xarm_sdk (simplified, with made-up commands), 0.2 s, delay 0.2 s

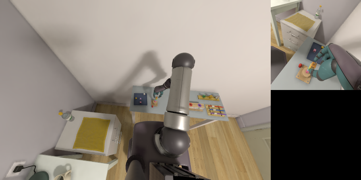R 462 -12 156, -26 -1 -97, -3 100 0, 14, tips 15 26 125, 15 68 126, 6 43 71, -10 40 65, -22 40 58. Base. Head 5 59. Camera 12 159 997, 52 5 -85, 9 -100 0
arm.set_servo_cartesian([461.9, -12.4, 155.8, 180.0, -15.2, -178.3])
arm.set_gripper_position(127)
arm.move_thumb(15.0, 25.9, 124.6)
arm.move_index(15.3, 67.8, 125.8)
arm.move_middle(6.1, 42.7, 70.8)
arm.move_ring(-10.0, 40.4, 64.8)
arm.move_little(-21.7, 39.6, 58.4)
base.move(0.0, 0.0, 0.0)
head.move(5.1, 58.6)

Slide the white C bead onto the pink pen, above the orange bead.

arm.set_servo_cartesian([478.1, 6.4, 194.5, 180.1, -13.1, -176.3])
arm.set_gripper_position(61)
arm.move_thumb(15.0, 30.4, 124.1)
arm.move_index(15.3, 63.3, 125.3)
arm.move_middle(6.1, 43.3, 73.3)
arm.move_ring(-10.0, 40.4, 65.9)
arm.move_little(-21.3, 39.5, 58.9)
